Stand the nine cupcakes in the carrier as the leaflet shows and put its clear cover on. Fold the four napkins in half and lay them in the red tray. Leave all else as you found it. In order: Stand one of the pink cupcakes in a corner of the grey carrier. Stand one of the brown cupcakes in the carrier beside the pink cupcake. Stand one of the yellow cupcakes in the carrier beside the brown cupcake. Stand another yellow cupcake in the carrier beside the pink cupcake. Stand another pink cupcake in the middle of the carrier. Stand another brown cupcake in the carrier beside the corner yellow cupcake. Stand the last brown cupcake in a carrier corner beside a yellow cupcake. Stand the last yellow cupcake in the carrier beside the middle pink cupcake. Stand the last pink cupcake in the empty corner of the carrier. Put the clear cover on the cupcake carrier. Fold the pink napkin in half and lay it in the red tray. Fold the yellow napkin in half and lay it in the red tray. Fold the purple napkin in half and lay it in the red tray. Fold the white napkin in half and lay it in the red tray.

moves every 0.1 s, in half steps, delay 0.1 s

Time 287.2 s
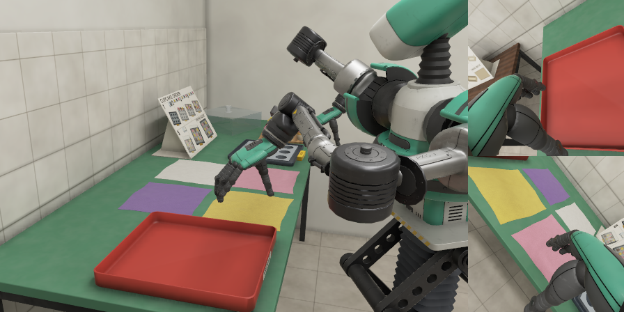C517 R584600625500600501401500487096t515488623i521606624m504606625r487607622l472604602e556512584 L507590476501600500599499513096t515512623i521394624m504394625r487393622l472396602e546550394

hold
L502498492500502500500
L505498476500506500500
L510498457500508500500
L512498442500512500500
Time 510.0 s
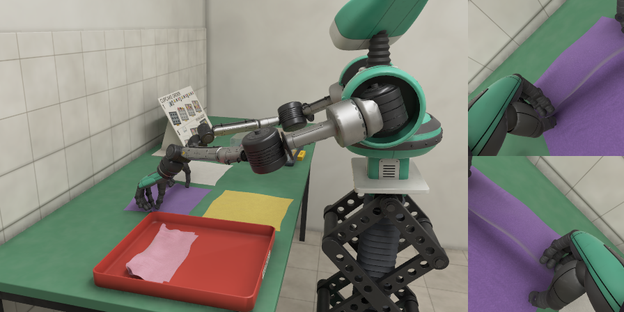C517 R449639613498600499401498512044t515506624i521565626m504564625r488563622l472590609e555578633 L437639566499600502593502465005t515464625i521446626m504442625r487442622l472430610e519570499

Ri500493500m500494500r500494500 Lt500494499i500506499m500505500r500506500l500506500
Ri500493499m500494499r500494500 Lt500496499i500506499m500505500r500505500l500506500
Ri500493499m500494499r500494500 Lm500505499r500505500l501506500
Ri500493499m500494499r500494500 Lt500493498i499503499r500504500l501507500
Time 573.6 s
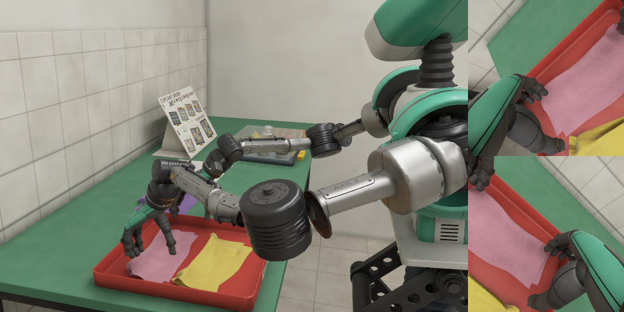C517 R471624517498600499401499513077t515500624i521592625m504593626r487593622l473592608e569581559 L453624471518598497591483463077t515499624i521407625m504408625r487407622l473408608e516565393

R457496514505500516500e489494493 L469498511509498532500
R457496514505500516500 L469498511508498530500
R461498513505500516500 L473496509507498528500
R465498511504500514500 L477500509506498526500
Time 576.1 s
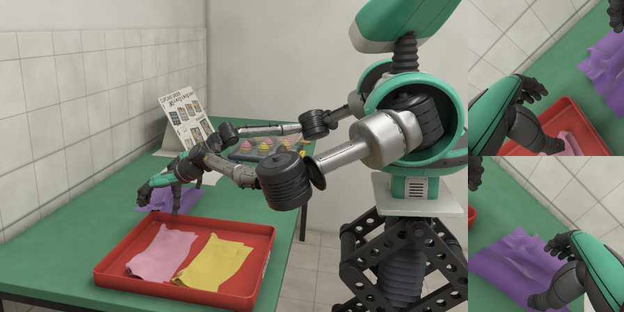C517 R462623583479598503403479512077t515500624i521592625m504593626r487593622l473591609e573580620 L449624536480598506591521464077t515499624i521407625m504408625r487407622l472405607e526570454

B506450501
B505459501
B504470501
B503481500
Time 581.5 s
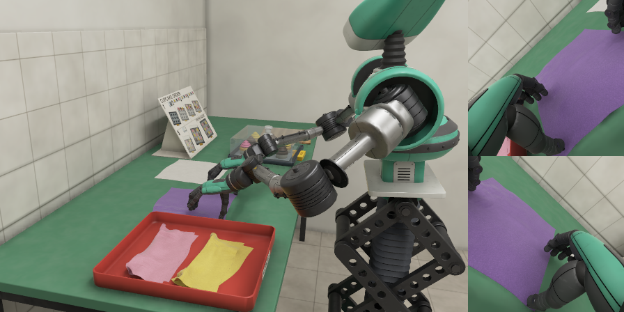C517 R493636597475597504404474512078t515500625i521592625m504593626r487593622l473591608e596590647 L482637551476597508590525464077t515499624i521407625m504408625r487407622l472405607e540578457

R488484503501498497500t500503500i500498500m500499500r500494500l500498501 L486480504498498497500t500493501m500501500r500506500l500505502
R480486505499498494500t500518502i500493501m500497500 L479488503498496492500t501483501i500507501m500503500l500505502
R469494506497496488500t500506501i500499500r501500500l499500500 L473496504497496488500t500496500i500501500m500501500r500503500l500502501
R463500508496496486500t500509501i500495500m500497500r500498500l500498500 L470500504498496485500t500502500r500498500l500499500
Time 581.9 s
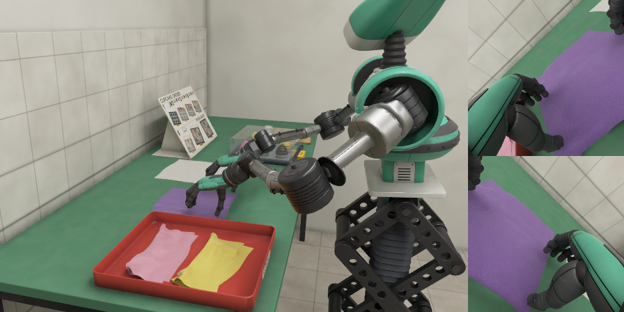C517 R490634598479598503403479511066t515508625i521587626m504590626r487588622l473590609e592588646 L478634552480598506592521466063t516490625i521413626m504410625r488412622l472410609e537577459

R460502507495494484500t500515499i500492500m500494500r500502500l500502499e457482490 L468502505497494483500l500498499
R462502506495494484500t500497499i500502500m500500499 L469502506496494486500
R463500508497494483500m500502500 L468504505496494486500
R464502505497494483500 L471502505496496486500
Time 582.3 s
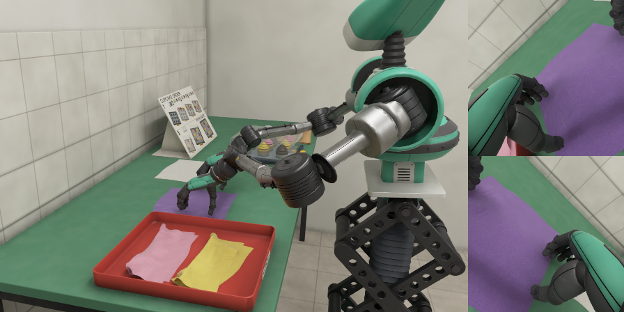C517 R483634599489599500401489508059t515512625i521585626m504587625r487589622l473588610e586586645 L473635553489599504594511468071t515496625i521411625m504410625r487410622l472409608e535576463

R469504506497496488500r500501500 L474504503496496486500l501501501
R477506504497496490500 L480508502498496489500e488490523
R488510503 L488512503499498494500l501500500
R494512501 L494514501l500499500
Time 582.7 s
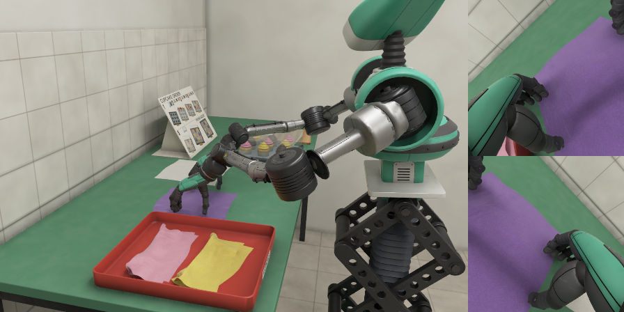C517 R478635600498600498400498504070t515504624i521589626m504590626r487590622l473588609e579583641 L468636553498600502596502471071t515496625i521410625m504410625r487410622l473410609e532575469

R500516500 L498514501
R500512500 L500512500
R500512500 L500510500
R500510500 L502510499
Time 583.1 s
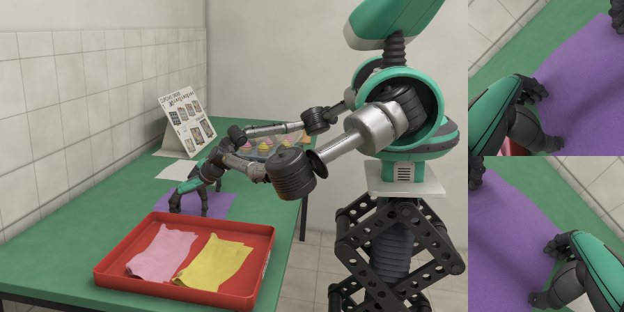C517 R477638600498600498400498504071t515504624i521589626m504590626r487590622l473588609e579584640 L468639553498600502596502471071t515496625i521410625m504410625r487410622l473408608e532575470

R500506500 L502508499
hold
hold
Rt500507500i500496500m500494500r500495500l499497500 Lt500496500i500506500m500506500r500505500l500507501
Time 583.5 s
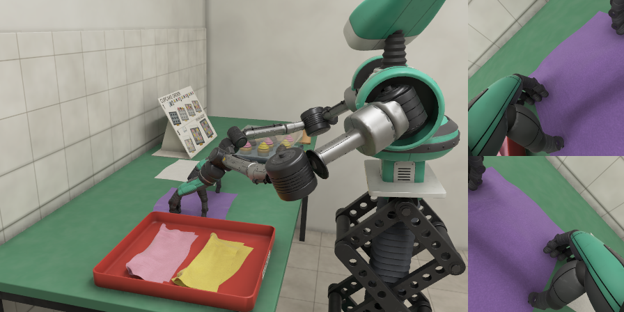C517 R477639600498600498400498504071t515504624i521589626m504590626r487590622l473588609e579584639 L468640553498600502596502471071t515496625i521410625m504410625r487410622l473408608e532575471

Rt500512500i500490500m500489500r500489500l499492500 Lt500490500i500511500m500511500r500511500
Ri500489500m500489500r500489500 L499502498t500489500i500511500m500511500r500511500l500506501
Ri500498500m500499500r500495500l499499498 L499502498t500489500i500505500m500505500r500505500l500505500
R498504501t502525497i500490499m500495499r500496500l500499499 Lt501494500i500503500m500502500r500506500l500507500
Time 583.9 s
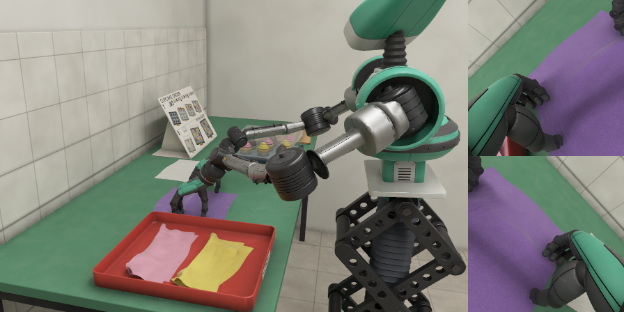C517 R477639600498600498400498504054t515511624i521580626m504580626r487580622l473580610e579584639 L468640553499600501596502471054t515490625i521421625m504421625r488420622l473416609e532575471

Rt503539491i499483497m500491498r500497500l500498500 Lt501479497i500512498m500506498r500507500l500509500
Rt503538490i499481497m500489498r500496500 Lt503465492i499519496m500511497
Rt502522493i500486497m500489498r500492500l500493500 Lt503464491i499519496m500512498r500506500l500506500
Rt500501501i500495500m500491500r500489500l500489500 Lt502482495i500512498m500510499r500509500l500509500
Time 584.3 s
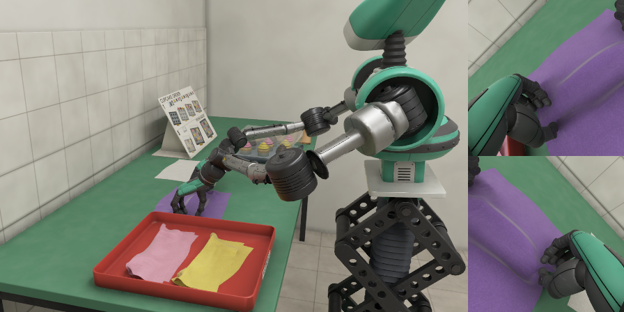C517 R477639600498600498400498504007t517546617i520564623m504572624r487577622l473578610e579584639 L468640553499600501596502471020t516466621i520435623m504428623r488427622l473424609e532576470

Rt498490505i500500501m500494500r500489500l500489500 Lt498524505i501484503m500492502r500495500l500495500
Rt498487506i500503502m500497501r500492500l500492500 Lr500492500
Rr500494500l500495500 Lt498525505
Rt499483504i501509502m500505501r500506500l500506500
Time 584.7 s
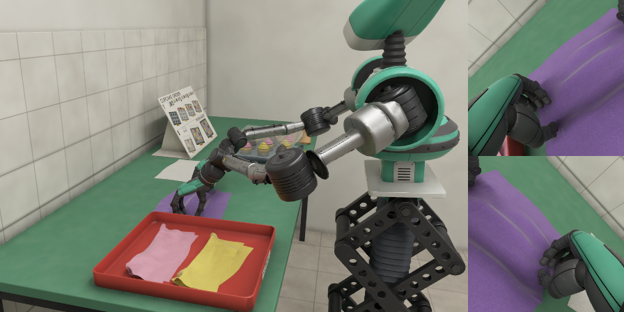C517 R477639600498600498400498504012t516537622i520562624m504566624r487564622l472566610e579584639 L468640553498600502596502471041t515480624i521424625m504423625r487423622l472421610e532576470

R500500500t499481502i501516501m500512501r500510500l501511500 L500500500t500506501
Rt499481502i501520501m500516501l500512500 Lt500506501
Rt499482501i500511500m500510500r500509500l500509499 Lt500506501
Rt500485501i500502500m500502500
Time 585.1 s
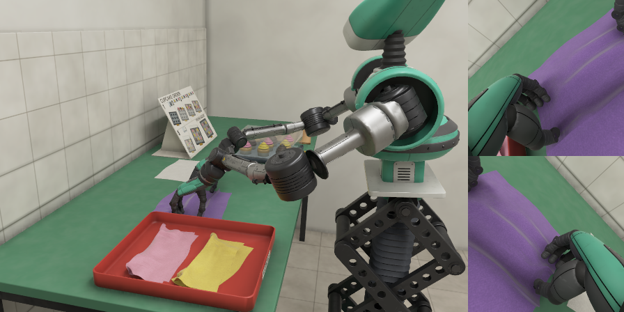C517 R477639600498600498400498504044t515521624i521581626m504580625r487574622l472578609e579584639 L468640553498600502596502471046t515483624i521422625m504422625r487422622l473420609e532575471

Rt500487501 Lt500505500
Rt500489500i500497500l500501500
Rr500501500
hold
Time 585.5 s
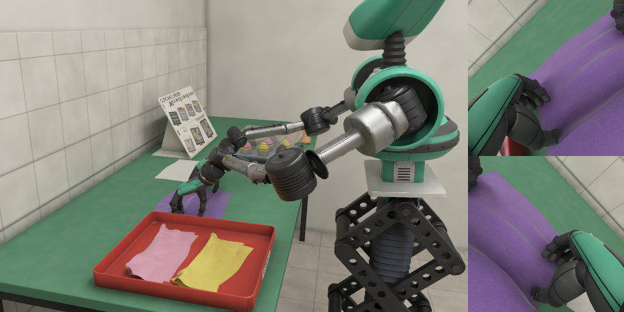C517 R477639600498600498400498504051t515512624i521578625m504578625r487578622l472580609e579584639 L468640553498600502596502471047t515485624i521422625m504422625r487422622l473420609e532575471

Rt500496500
Rt500498501
R502494499t500499501 L500492500
R502482499t500499501 L502480499t500503500
R502470499t501501500 L502468499t500501500
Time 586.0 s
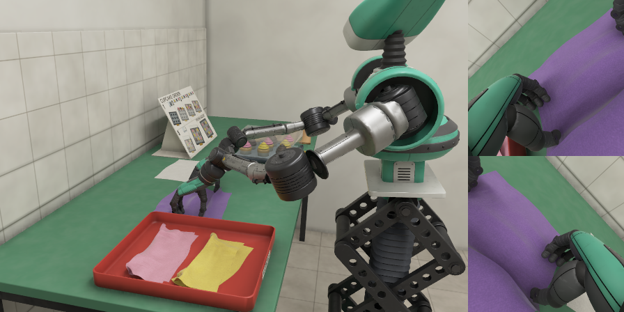C517 R477638600498600498400498504053t515510625i521578625m504578625r487578622l472580609e579584639 L468639553499600501596502471050t515487624i521422625m504422625r487422622l473420609e532575470

R504464500t501500500i500504500m500504500r500505500l500504500 L503464501i500497500m500497500r500497500l500496500
R508472498500500504500t500495500i500510500m500510500r500510500l500510500 L507470500501502502500t500505500i500491500m500491500r500492500l500491500
R511482498502502508500t500489500i500514500m500514500r500514500l501511499 L511480498501502506500t500511500i500486500m500486500r500486500l501490499
R512492497503504510500 L512492497502502508500t500511500i500488500m500488500r500488500l501493499
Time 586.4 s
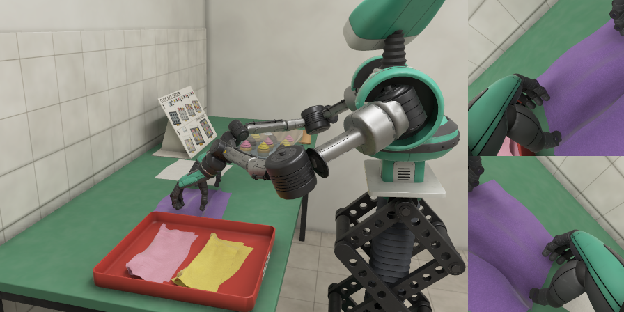C517 R478632600495600499400495505065t515507625i521587626m504587625r487587622l472590609e580583642 L469633553497600502595504470062t515492624i521414625m504415625r487414622l472411609e532574468

R514494496503506510500l500504498 L514496496502502511500l500494498
R514496496502504511500 L517498497502504511500
R515498498502504511500 L520498498503504512500
R515498498502504511500 L521500497503504512500
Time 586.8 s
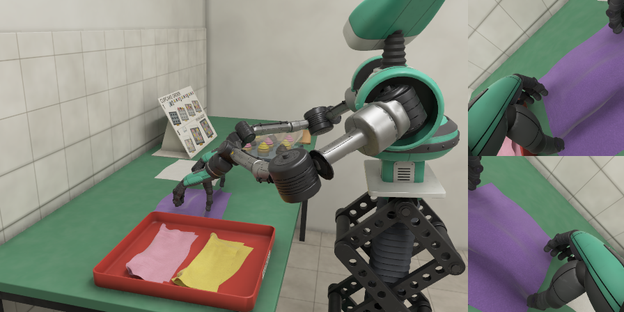C517 R481631600488599501401488508077t515500625i521592625m504592625r487593622l473591609e584585644 L472632553489599504594511468076t515499624i521407625m504408625r487407622l472406607e534574464

R514498496503504510500 L522498499504504511500
R514498496503504510500t500501500 L521498497503504510500
R514500496502504508500 L521498497502506511500
R512502497502504508500 L517500497502504511500
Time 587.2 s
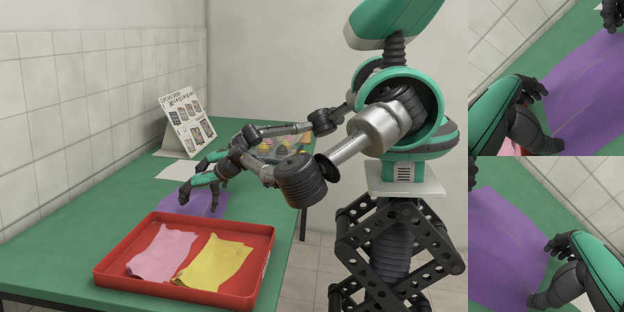C517 R483631599481598503402481511077t515501625i521592625m504592625r487593622l473591609e587587645 L476632552482598506592519466076t515499624i521407625m504408625r487407622l472405607e536576460

R511500496502504511500 L513502499502504511500
R512506497503502510500 L511506498502502508500
R512510497501500506500 L512510497
R509516499 L510516497502500503500e504502495
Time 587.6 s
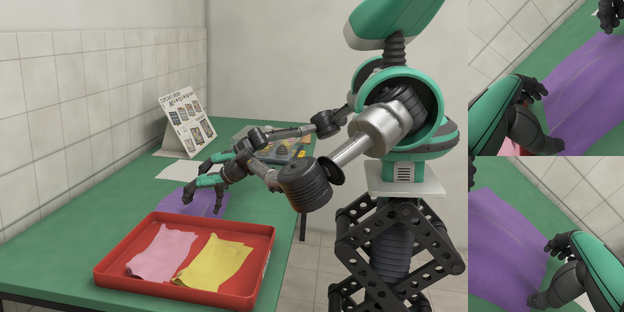C517 R485632599476597505404475512076t515501625i521592625m504592625r487593622l473591609e590588645 L478633552477597508590525464076t515499624i521407625m504408625r487407622l472405607e538577459

R506516499501500502500 L506518499
R503514498 L502514499
R502512499 L501512502
R500510500 L500510500
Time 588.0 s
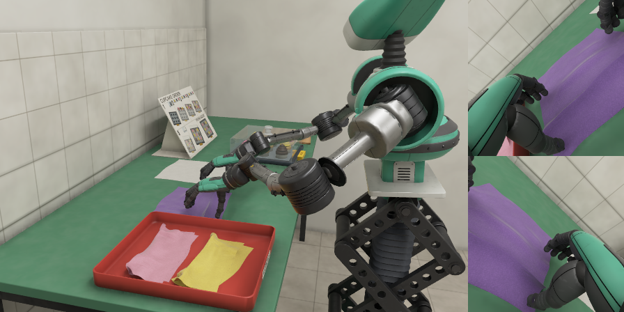C517 R486635598475597505404474512076t515501625i521592625m504592625r487593622l473591609e591589645 L479636552475597508590526464076t515499624i521407625m504408625r487407622l472405607e539578458

R500510500 L500510500
hold
hold
hold
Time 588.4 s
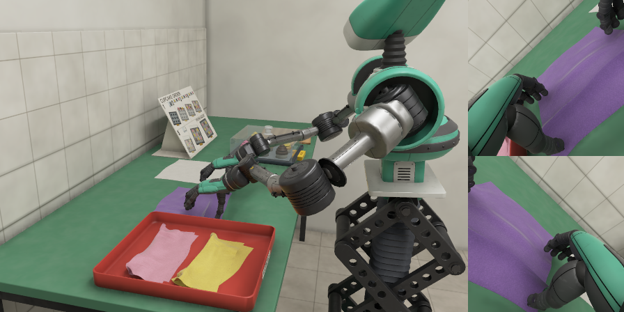C517 R486636598475597505404475512076t515501625i521592625m504592625r487593622l473591609e591590644 L479637552475597508590526464076t514499624i521407625m504408625r487407622l472405607e539578458

R511502498 L506502499
R522502494t500499500e512498509 L511502496t501501500
R531502494t500498499e517498513 L518502494
R533502492t500496499e519500512 L520502495
R533502492t500495499e519502509 L520502495t501504500
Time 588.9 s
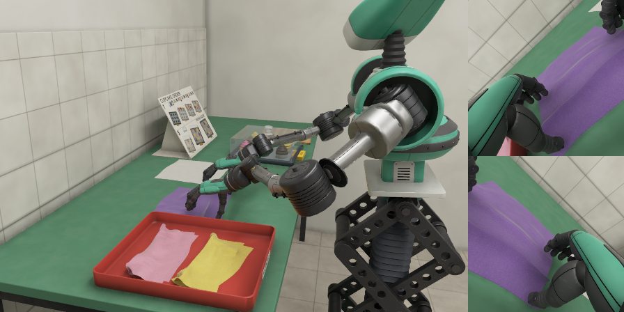C517 R490636597475597505404474512073t515504625i521592625m504592625r487593622l473591609e594590646 L481637551476597508590526464074t515496625i521407625m504408625r487407622l472405607e540578457

R533500492t500495499 L519502496
R532500491t500494499 L518502494t501505499
R532500491 L519502493t501506499
R531500494t500496500 L520502495
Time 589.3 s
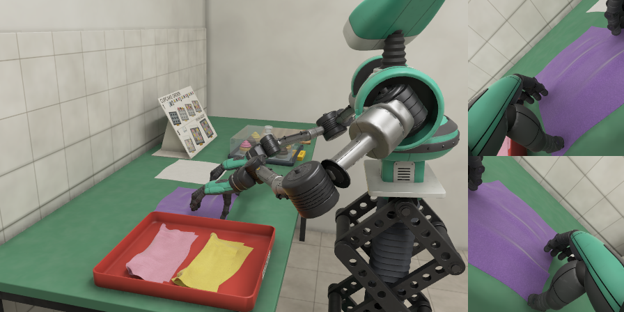C517 R497636596475597505404474512076t515501624i521592625m504592625r487593622l473591609e598590648 L485637550476597508590526464074t515497625i521407625m504408625r487407622l472405607e541579455

R528500493 L519500496t500506499
R518500494
R508502498t501497500 Lt500505500
hold
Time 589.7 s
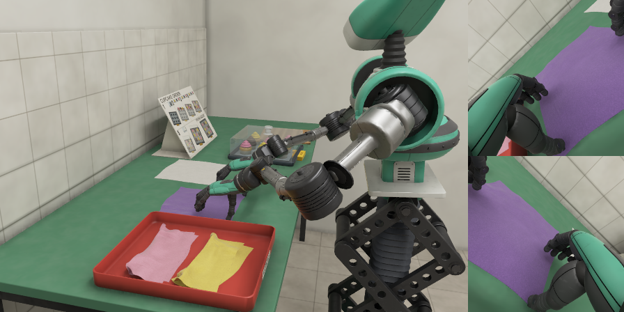C517 R501636595475597505404474512077t514500624i521592625m504592625r487593622l473591609e600590648 L488637549476597508590526464077t515500624i521407625m504408625r487407622l472405607e542579454

hold
R498492501 L497492499
R494482501t501501500i500499500m500498500r500499500l500502499 L496484500t499500500i500502500m500502500r500502500l500502501
R484480505499500498500t500506501i500498500m500499500r500494500l500498501 L486482504498500497500t500497500m500501500r500506500l500505502
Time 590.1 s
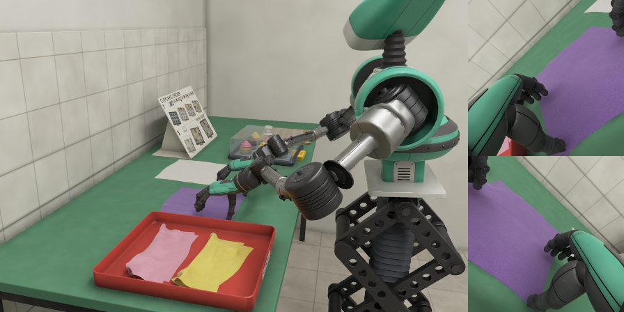C517 R501635595475597505404475512079t515499624i521592625m504592625r487593622l473591609e600590649 L487636549476597508590525464080t515502624i521407625m504408625r487407622l472405607e541578454

R476488507498500492500t500503500i500499500m500498500r500499500l499502499 L479488508498500492500t500487501i499507501m500503500l500506502
R469496511497498488500t500505500i500498500r500496500l499500500 L473494509497498488500t500496500i500501500m500501500r500500499l501500500
R463500512496498486500t500510500i500495500m500497500r500502500l499502499 L469498511496498486500t500494500i500503500m500502500r500497500l500499500
R461502513495498484500t499500500i499500500m500501500l500504499 L468502509495498484500t500503499i500497499m500499500l500497499
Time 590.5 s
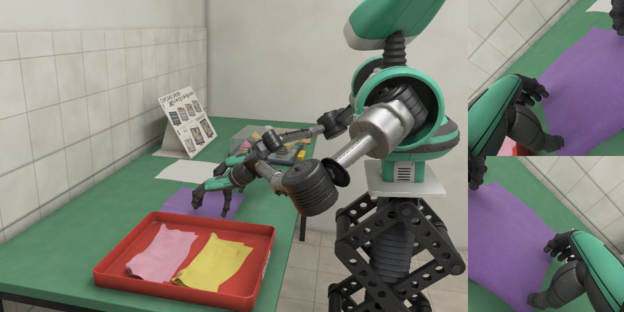C517 R497633596480598504403479512073t515503624i521591625m504591625r487590622l473589609e596589648 L484634550480598507591521465068t515494625i521412626m504410625r487412622l472411609e539577456

R461502513495498484500i500501500m500501500e460484491 L467502510497498483500i500498500e477486528
R461502513495498484500t500494500i500503500m500501500 L468502509497498483500
R461504513495498484500 L469502511496498486500
R471506510496498486500 L475506508497498488500
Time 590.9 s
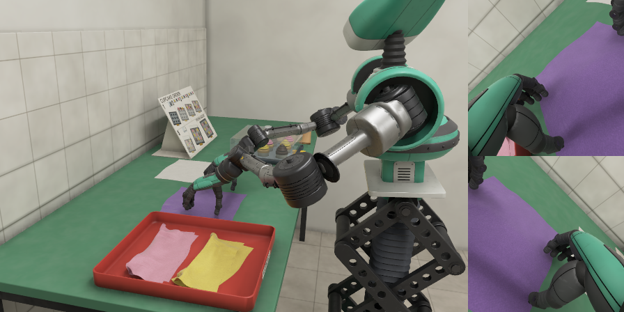C517 R490634599491600501401491511072t515504625i521590625m504591625r487591622l473591609e589586646 L478635552492600504593509466072t515497624i521409625m504409625r487409622l472408608e535575462

R479508508498500492500 L481510507498500489500
R490512503498500497500 L490512503499500494500
R497512502 L496512500
R500512500 L500512500
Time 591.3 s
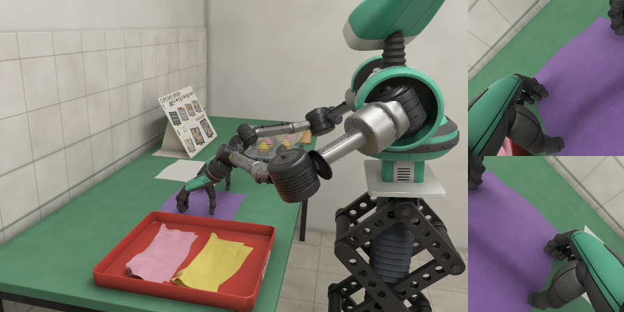C517 R485636600498600498401498510073t515503625i521591625m504591625r487591622l473591608e584585643 L474637554499600502594502466073t515497624i521409625m504409625r487409622l472408608e533575467

R500512500 L500512500
R500512500 L500512500
R500510500 L500510500
R502506499 L500506500
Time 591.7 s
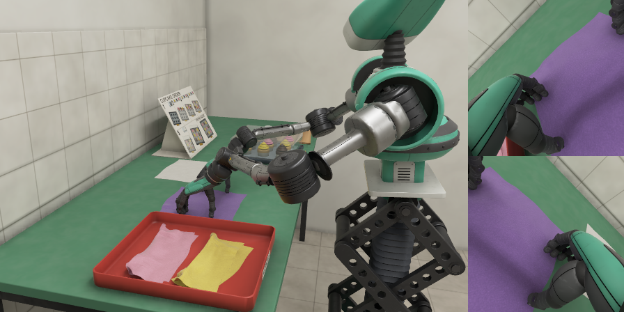C517 R485639600498600498401498510073t515503625i521591625m504591625r487591622l473591608e585586643 L474639554499600502594502466073t515497624i521409625m504409625r487409622l472408608e533576467

Rt500501500
hold
hold
Rt500502500i500498500m500497500r500498500l499497501 Lt500496500i500502500m500503500r500502500l500502501
Rt500504500i500495500m500495500r500496500l499495501 Lt500493500i500505500m500505500r500504500l500504501
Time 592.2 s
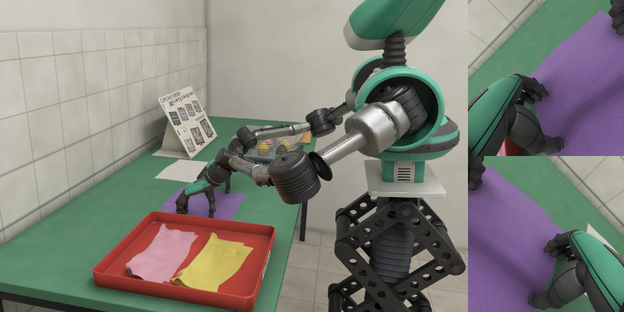C517 R485639600498600498401498510073t515503625i521591625m504591625r487591622l473591608e585586643 L474640554499600502594502466073t515497624i521409625m504409625r487409622l472408608e533576467

Rm500495500r500496500 Lm500505500r500504500l500504501
Rt501505500i500495500m500495500r500496500l500499499 L500502500i500505500m500505500r500504500l500505500
Ri500495500m500495500r500495500l500502499 Lt500493500i500505500m500505500r500505500l500505500
R498504501t501505500i500495500m500495500 Li500505500m500505500l500505500
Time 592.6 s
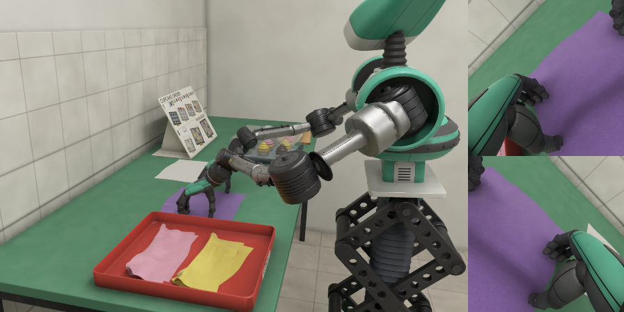C517 R486639600498600498401498510065t514504624i521584625m504584625r487586622l473583611e585586643 L474640554499600502594502466063t515494624i521416625m504416625r487414622l472415609e533576467

Rt501506500i500495500m500495500r500495500l499508498 Li500505500m500505500r500505500l500505500
Ri500495500m500495500r500495500 Lt500494500i500505500m500505500r500505500l500505500
Ri500495500m500495500r500495500 Lt500494500i500505500m500505500r500505500l500505500
Rt500507500i500495500m500495500r500495500 Li500505500m500505500r500505500l500505500
